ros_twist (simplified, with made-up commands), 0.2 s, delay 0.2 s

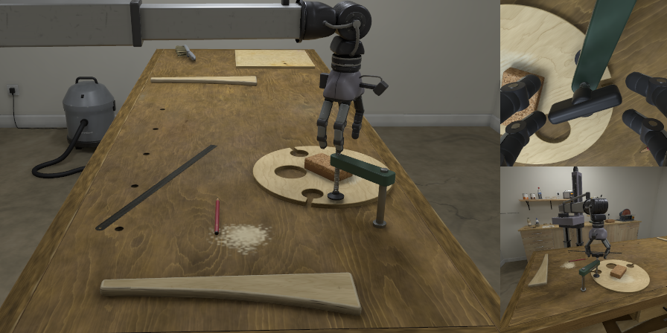R 720 786 157, 0 0 -100, 19 -98 0, 71, tips 19 -44 147, 18 44 147, -18 44 146, -18 -44 147. Camera 1294 -129 559, -62 67 -41, 73 68 1

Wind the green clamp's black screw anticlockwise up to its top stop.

twist: {linear: {x: 0.000, y: 0.000, z: 0.000}, angular: {x: 0.00, y: 0.00, z: -1.16}}
gripper: {position: 0.044}
thumb: {thumb_x: 0.000, thumb_y: 0.034, thumb_z: 0.000}
index: {index_x: 0.000, index_y: -0.032, index_z: 0.000}
middle: {middle_x: 0.000, middle_y: -0.028, middle_z: 0.000}
ring: {ring_x: 0.000, ring_y: 0.032, ring_z: 0.000}
